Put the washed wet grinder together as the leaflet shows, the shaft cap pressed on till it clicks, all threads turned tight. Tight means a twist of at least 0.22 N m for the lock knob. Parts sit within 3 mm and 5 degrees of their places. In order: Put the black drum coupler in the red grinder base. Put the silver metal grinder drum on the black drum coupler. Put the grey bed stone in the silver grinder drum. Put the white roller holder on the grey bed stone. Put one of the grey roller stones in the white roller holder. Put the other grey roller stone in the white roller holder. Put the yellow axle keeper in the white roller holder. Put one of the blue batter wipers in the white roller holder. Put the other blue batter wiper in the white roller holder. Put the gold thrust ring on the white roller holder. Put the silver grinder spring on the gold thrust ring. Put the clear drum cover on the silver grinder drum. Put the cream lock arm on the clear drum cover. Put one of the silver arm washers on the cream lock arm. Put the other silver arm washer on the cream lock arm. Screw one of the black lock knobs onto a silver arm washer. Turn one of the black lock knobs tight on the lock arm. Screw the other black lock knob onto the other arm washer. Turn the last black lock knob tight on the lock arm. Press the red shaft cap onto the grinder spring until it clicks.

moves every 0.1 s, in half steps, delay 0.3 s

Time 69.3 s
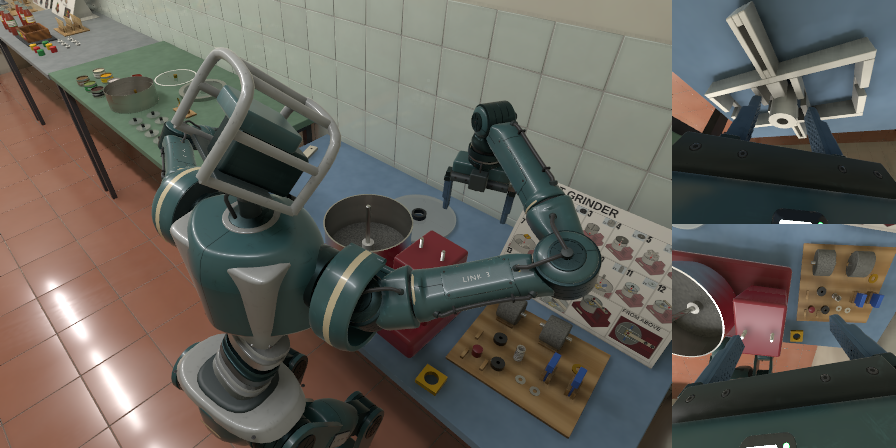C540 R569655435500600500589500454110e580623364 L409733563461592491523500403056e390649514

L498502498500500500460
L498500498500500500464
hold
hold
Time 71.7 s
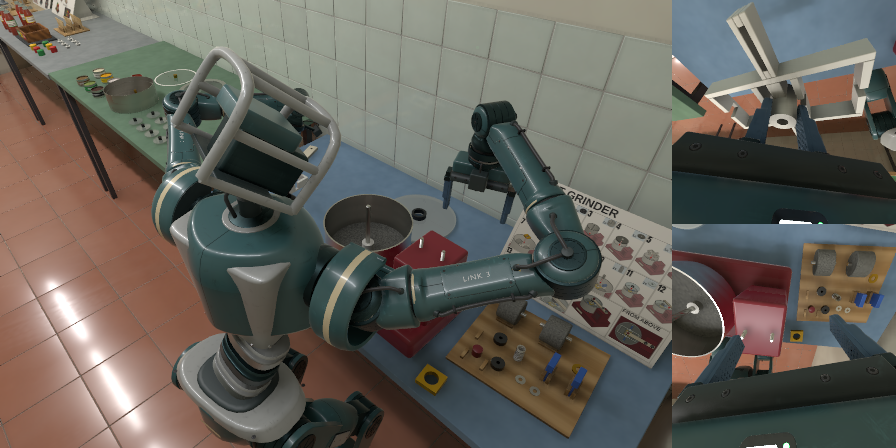C540 R569655435500600500589500454110e580623364 L452684525461592491521499402030e399629514

L578456430500502498500e574450480
L578456430e576452474
L576458430e576462472
L576460430e579472470
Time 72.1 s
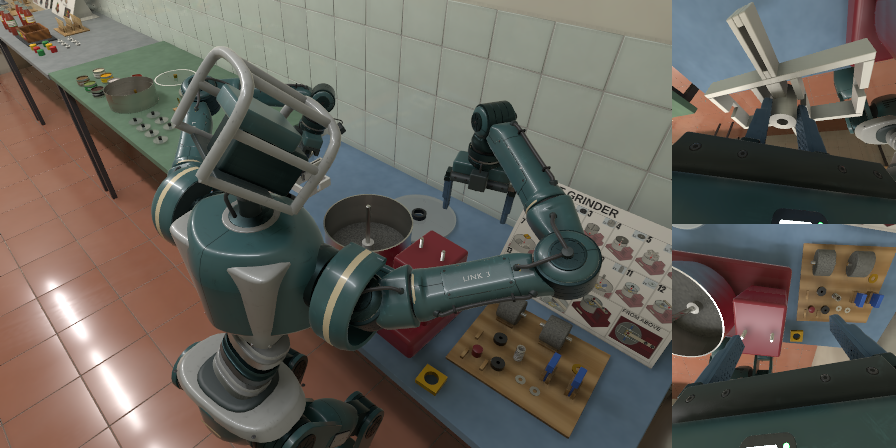C540 R569655435500600500589500454110e580623364 L468674510461592491520499402030e413618513

L578458430500502500500e581474466
L578464428e581480462
L580472428e582486458
L580476428e582492452
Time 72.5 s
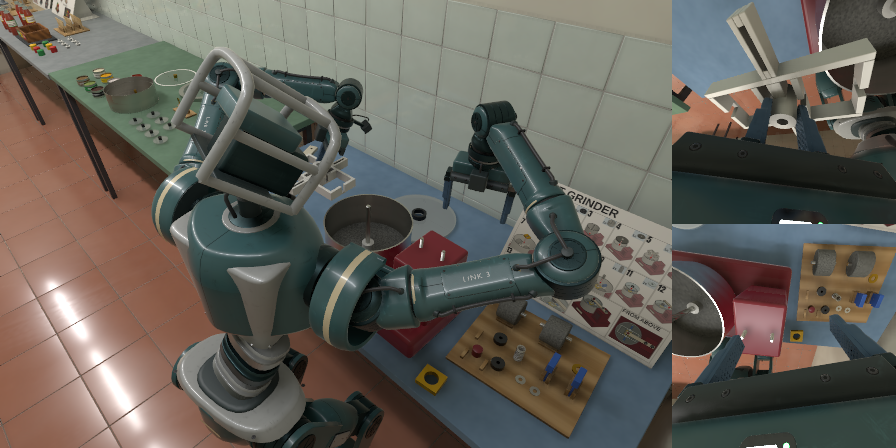C540 R569655435500600500589500454110e580623364 L485665496462592491520499402030e430610507

L580480426e582496448
L576484430500502500500e579500446
L567490437e568504447
L539508463e540508471
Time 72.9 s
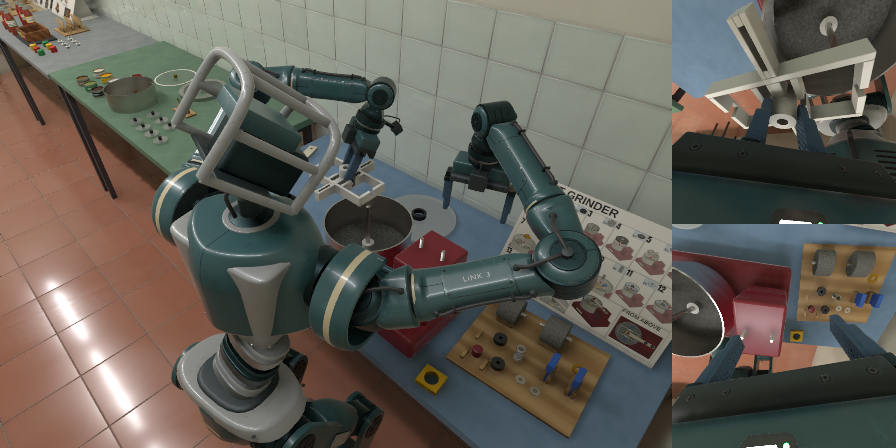C540 R569655435500600500589500454110e580623364 L503659481461592492519499402030e448606498

L513524487e512510495
L500520502
hold
L500500502
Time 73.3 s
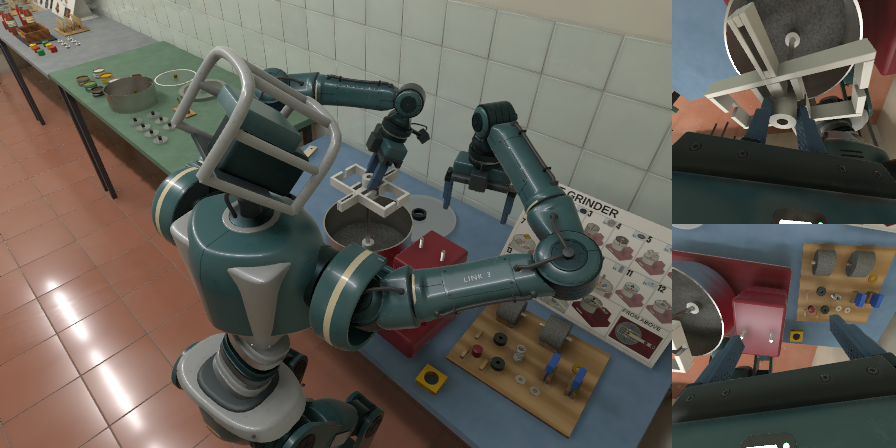C540 R569655435500600500589500454110e580623364 L515659470461592492518500402030e462607488

hold
hold
hold
L498518498
L498536498
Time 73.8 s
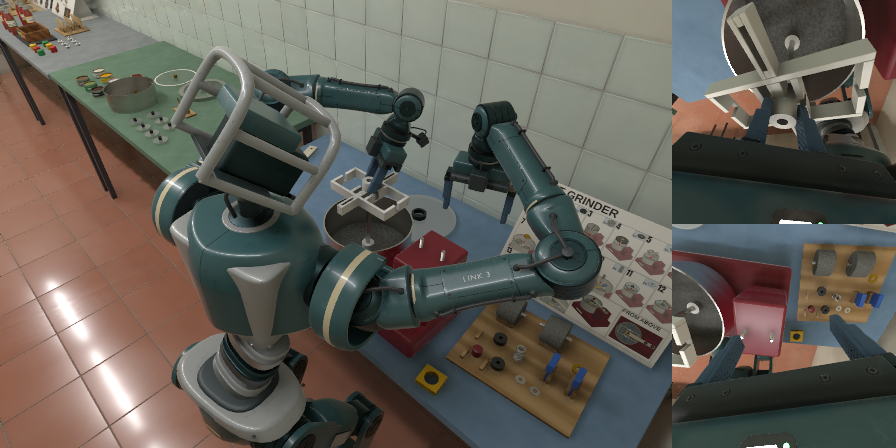C540 R569655435500600500589500454110e580623364 L514661470461592492518499402030e462608489

L498534498
L500522500
L500514500
L500512500
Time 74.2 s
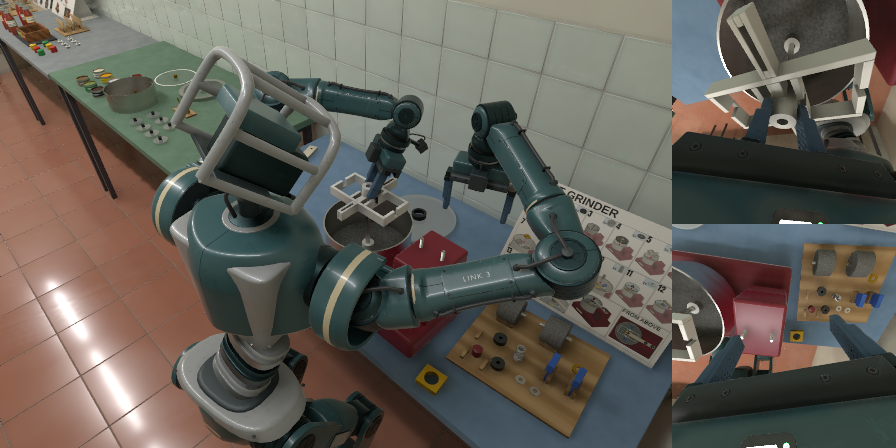C540 R569655435500600500589500454110e580623364 L514666470461592492518499402030e463610490

hold
hold
hold
hold
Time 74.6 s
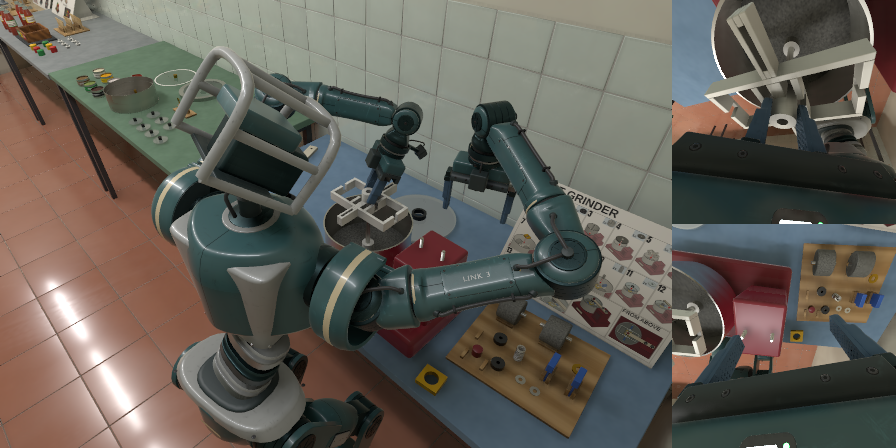C540 R569655435500600500589500454110e580623364 L514669470461592492518499402030e463612491

L500520500
L500542500e504514506
L500554500e506518506
L500552498e507520507
L502552498e507522507
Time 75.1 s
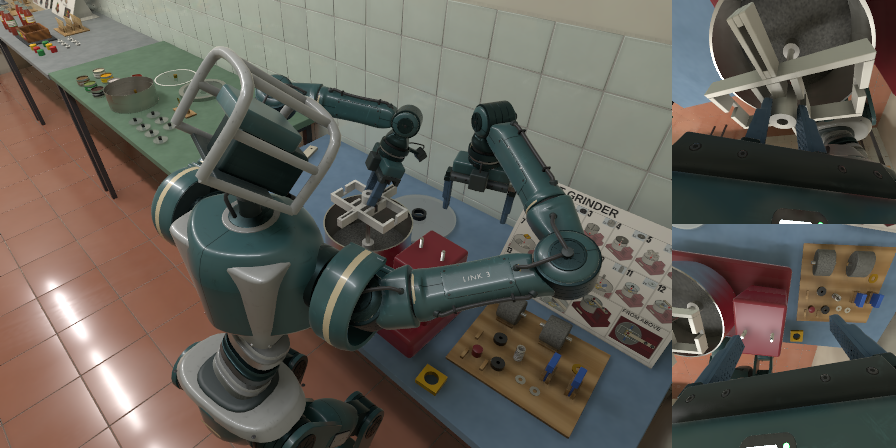C540 R569655435500600500589500454110e580623364 L514672470461592492518499402030e463612492

L502552500e506522506
L500552500e507524507
L500552500e508524505
L500550500e508524505
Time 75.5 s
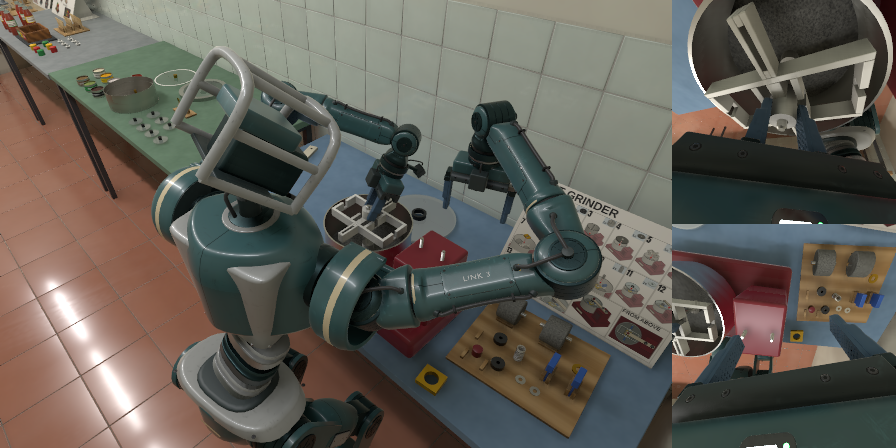C540 R569655435500600500589500454110e580623364 L514684470461592492518499402030e465617493

L502546500e508522503
L502532500
L502518500
L502508500
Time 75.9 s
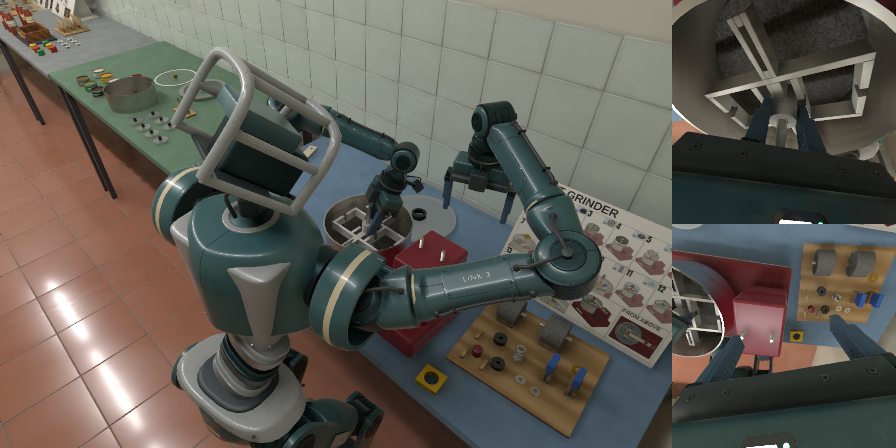C540 R569655435500600500589500454110e580623364 L514695470461592492518499402030e467622494

hold
hold
L500502500500500498517
hold
hold
